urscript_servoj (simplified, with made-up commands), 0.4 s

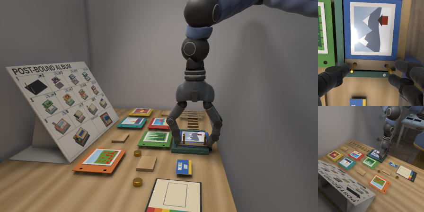R joints 120 46 -121 134 -71 10 -25, 551 -236 45, -2 -2 -100, -95 -32 2, 78, tips 0 -52 177, 15 53 178, -15 44 178. Torso joints 594. Base. Camera 347 365 295, 46 -85 -23, -88 -48 -1
servoj([2.1026, 0.8004, -2.1086, 2.3442, -1.2414, 0.1746, -0.4316])
rq_move(125)
set_thumb([0.000, -0.052, 0.177])
set_index([0.015, 0.053, 0.178])
set_middle([-0.015, 0.044, 0.178])
set_torso([0.594])
set_base([0.000, 0.000, 0.0000])

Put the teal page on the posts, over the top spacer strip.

servoj([2.1838, 0.8103, -2.0899, 2.2753, -1.2870, 0.2872, -0.5091])
rq_move(117)
set_thumb([0.000, -0.053, 0.177])
set_index([0.015, 0.052, 0.178])
set_middle([-0.015, 0.050, 0.178])
set_base([0.000, 0.000, -0.0003])
